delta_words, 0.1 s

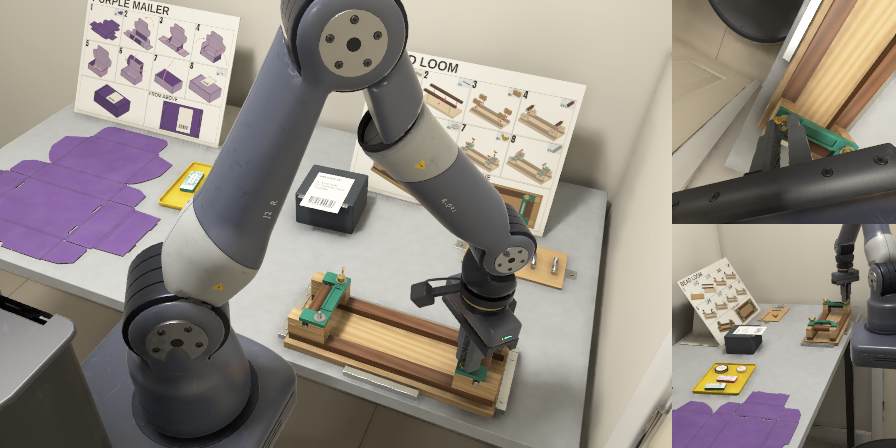R 202 696 549, -1 100 0, -39 0 92, 11. Base. Camera 789, 1 64 77, 100 -2 0

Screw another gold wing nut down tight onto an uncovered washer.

R right 0 tipaway 0 close 11 B500500500
